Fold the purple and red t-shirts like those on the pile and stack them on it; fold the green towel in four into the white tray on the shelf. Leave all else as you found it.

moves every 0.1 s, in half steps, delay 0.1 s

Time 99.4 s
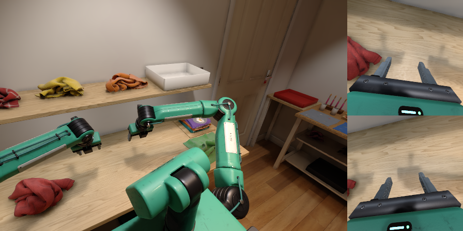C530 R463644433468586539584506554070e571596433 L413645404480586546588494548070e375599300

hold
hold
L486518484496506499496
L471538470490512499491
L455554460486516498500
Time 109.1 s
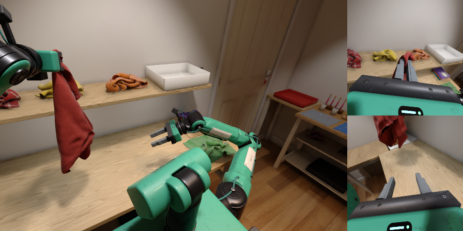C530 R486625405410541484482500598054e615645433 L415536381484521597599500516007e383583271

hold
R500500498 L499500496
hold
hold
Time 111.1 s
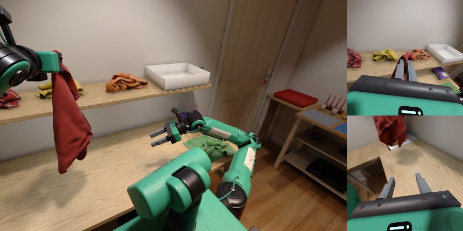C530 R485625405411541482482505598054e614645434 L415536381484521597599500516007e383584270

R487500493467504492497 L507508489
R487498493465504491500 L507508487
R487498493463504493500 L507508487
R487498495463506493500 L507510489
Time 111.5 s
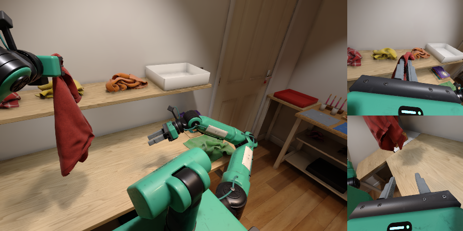C530 R482625404412540475486529595051e611646436 L417538379484521597599500516007e382585269

R485498494465506493500 L507510489
R485500492465504493500 L507510489
R485500492465504493497e488500507 L507510487
R487498495465504493500 L507510487
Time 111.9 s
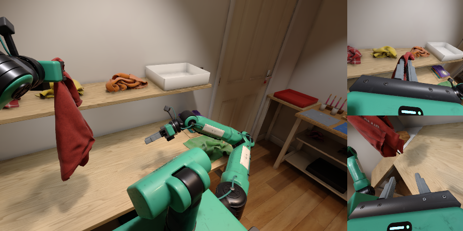C530 R479625403413537467491554584051e608647437 L418541377484521597599500516007e382586267

R487496495465504493500 L507510487
R485498494465504493500 L507510489
R483498494465504491500 L507512489
R485498494466504489500 L507512489
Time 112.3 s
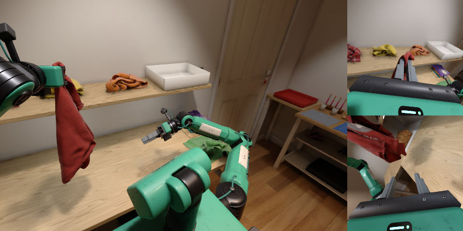C530 R476625402414532460497574567048e605648438 L419543376484521597599500516007e381587266

R485498492466502487500 L505510487
R485500492467502485500 L507510487
R485500492467500483497 L507512487
R485500492468500481500e479494509 L507514487
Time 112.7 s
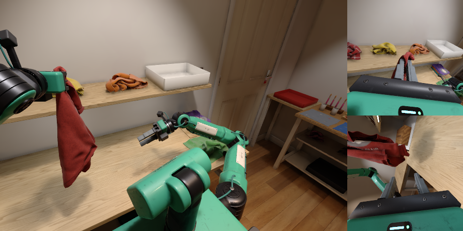C530 R472625401416530454506588546048e601649440 L420546373484521597599500516007e380588264

R484502492468498481500 L507514487
R484500492470500482500 L507514487
R484502492470500482500 L507514487
R484500492468498481500 L509514488
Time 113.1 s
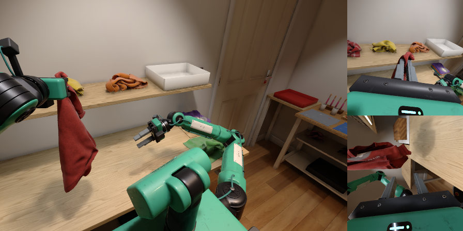C530 R469625400421529446519595525045e596648442 L422549371484521597599500516007e379590262

R484500492468498481500 L509514488
R483498494468500481500 L509514488
R485498492470500482497 L508512485
R485500492470498482500e478500505 L510512486e501502488
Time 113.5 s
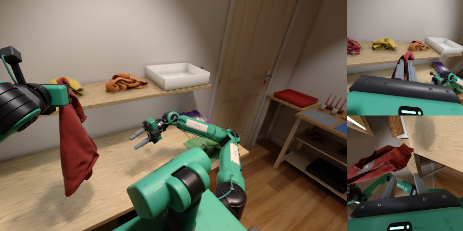C530 R465626399425526439532595502045e591649444 L423553369484521597599500516007e379591261

R484500492468500481500 L509512488
R484498492468500481500 L509512490
R483498494468500481500 L507512489
R485500494472498479500 L507510489
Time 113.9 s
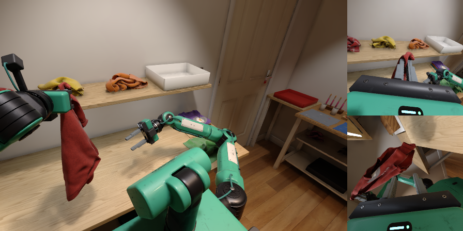C530 R461626397429521433544588481042e586649445 L425556367484521597599500516007e379592258

R485500492475496475500 L507508487
R485500492476496473500 L507508487
R485500492476496471500 L507508489
R485500492476496473500 L506510491
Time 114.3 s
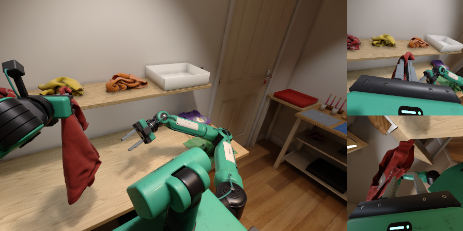C530 R458626396435520427560573466042e581649446 L426558365484521597599500516007e378593257

R487500495476496473497e474488506 L509510490
R487500495476496473500 L509508490
R487498493476496471500 L509506490
R486500490476494471500 L506508491
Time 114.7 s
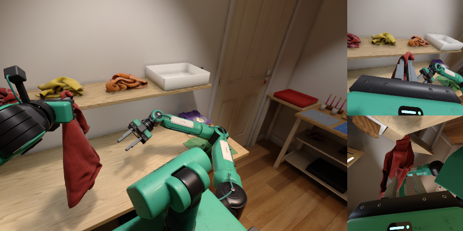C530 R455626395441519421574552457039e575647447 L427560363484521597599500516007e378594256

R485500494476496473500 L506508491
R485500494476496473500 L506506491
R487498493476496473500 L506506491
R487498493476496471500e473490501 L506506491e498504500
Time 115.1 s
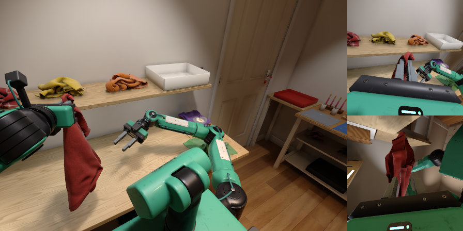C530 R451627394448516416584528453039e569646447 L428562362484521597599500516007e378595255

R487498495478496474500 L506506491e501502494
R487496495479496476500 L508504492e499502498
R491498494483496479500 L508504494e497504505
R495498497 Le496504507
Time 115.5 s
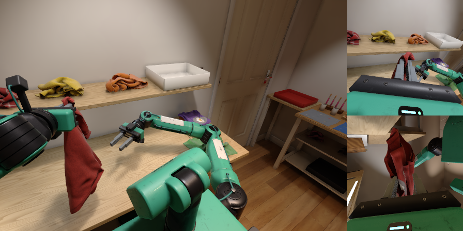C530 R448626393453511412588504453039e564645447 L429563360484521597599500516007e378596253

R500500498497500497500 L502500499
R502498499
hold
hold
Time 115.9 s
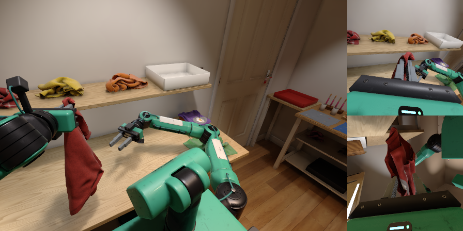C530 R448626393454510412589500454039e563645447 L429564360484521597599500516007e377596254

hold
hold
hold
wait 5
R497500487500500500497
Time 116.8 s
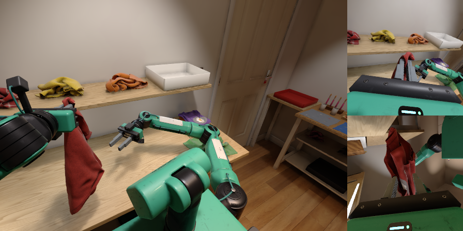C530 R448626393454510412589500454039e563645447 L429564360484521597599500516007e377596254

R492502473500500500496
R489504462
R488504460
R486504459
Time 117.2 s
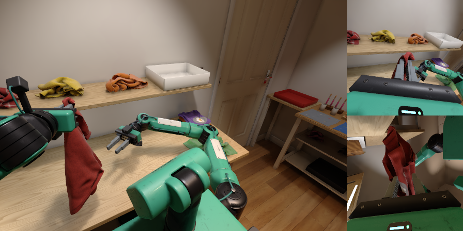C530 R446627387454510412589500454035e561645447 L429564360484521597599500516007e377596254

R484504459
R484504459
R484504457500500500497
R484504457500500500497e474494497
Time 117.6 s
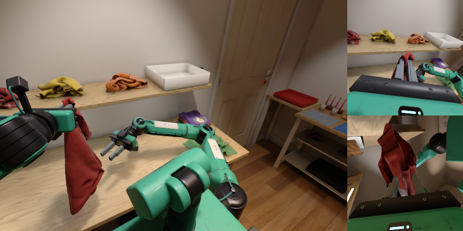C530 R442628379454510412589500454035e556645447 L429564360484521597599500516007e377596254

R483502461e474492497
R485502463e474492496 Le499502504
R487504470
R494502484
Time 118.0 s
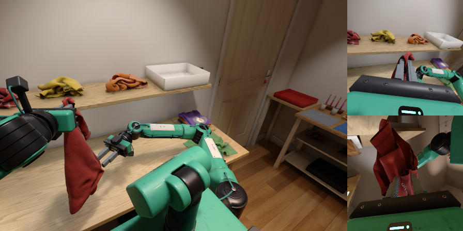C530 R438630370454511412589500454032e551643446 L429564360484521597599500516007e377596254

hold
R504498499
hold
hold
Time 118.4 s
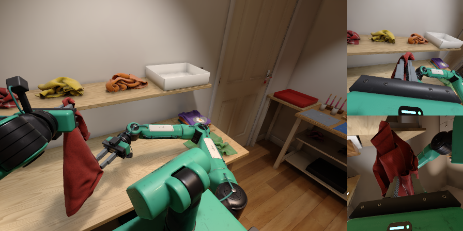C530 R437629369454510412589500454032e549643446 L429564360484521597599500516007e377596254

hold
hold
R504498501
hold
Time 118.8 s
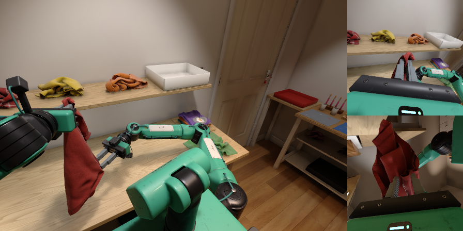C530 R437630369454510412589500454032e549643446 L429564360484521597599500516007e377596254

hold
hold
hold
hold
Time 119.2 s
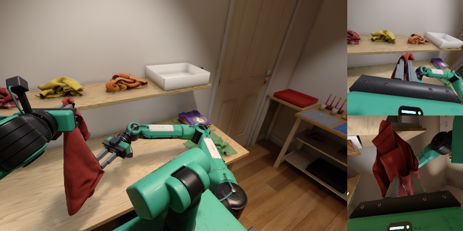C530 R437629370454510412589500454032e549643446 L429564360484521597599500516007e377596254

hold
hold
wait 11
R501498496500488500500
R500498494500474500500
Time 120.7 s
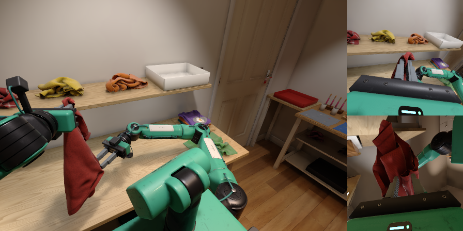C530 R437629369455510412589500454032e549643446 L429564360484521597599500516007e377596254

R496498491500468500500
R498498491500468500500
R500496492500468502500
R500496492500470502500
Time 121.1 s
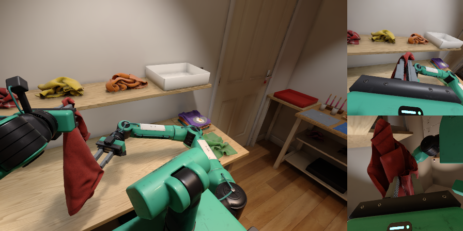C530 R437629368476511404597500475032e539646444 L429564360484521597599500516007e377596254

R501498494500480500500
hold
R504498499
hold
